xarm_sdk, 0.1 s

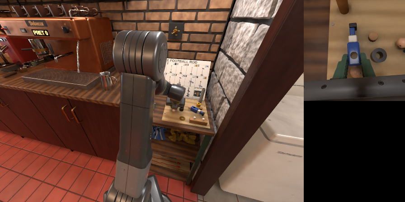R 462 -372 28, 48 -27 -84, -49 -87 0, 25. Base. Camera -86 -29 530, 77 -25 -59, -31 -95 0
arm.set_servo_cartesian([462.5, -372.2, 27.6, 179.7, -33.3, -29.2])
arm.set_gripper_position(189)
base.move(0.0, 0.0, 0.0)

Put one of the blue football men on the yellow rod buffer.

arm.set_servo_cartesian([462.9, -372.1, 32.2, 179.7, -33.3, -29.2])
arm.set_gripper_position(8)
